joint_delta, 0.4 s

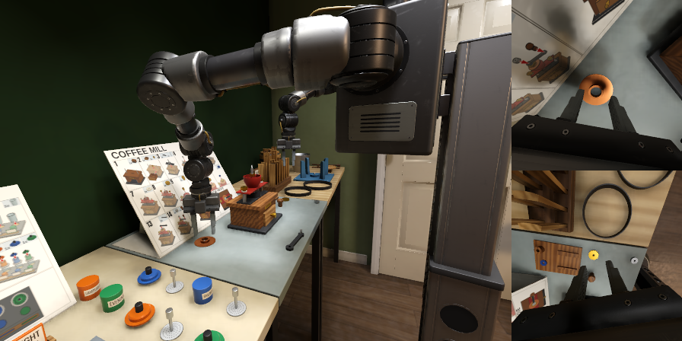R joints 107 39 -125 106 -63 7 33, 511 -311 1029, 0 0 -100, -85 -52 -1, 33. L joints 90 23 -128 88 -52 1 -73, 536 229 890, 0 0 -100, -76 -65 0, 46. Torso joints 854. Base. Camera -33 698 1227, 58 -79 -19, -81 -59 -4

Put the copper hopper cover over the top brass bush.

R499499500499500500499500 L463502528468488484472500 B500500500
